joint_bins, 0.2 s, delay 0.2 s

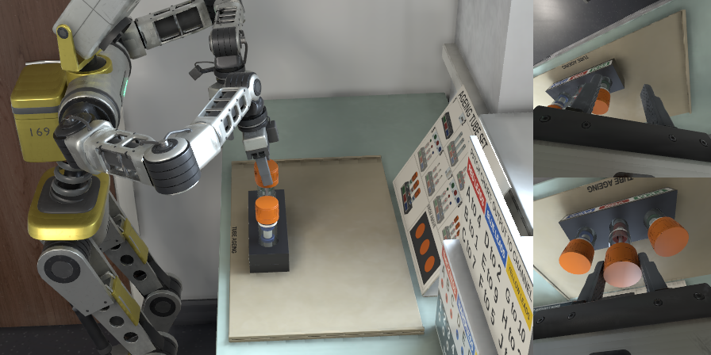R joints 108 49 -95 117 -86 88 -112, 418 -175 184, 20 0 -98, 1 100 0, 47. L joints 103 15 -84 106 101 -92 56, 358 -18 205, 8 -6 -100, 59 81 0, 58. Torso joints 416. Base. Camera 408 -1763 1214, 0 84 -55, 100 -3 -3

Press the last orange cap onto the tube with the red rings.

120 128 124 131 118 122 131 78 128 128 128 129 128 128 128 135 128 128 128 128
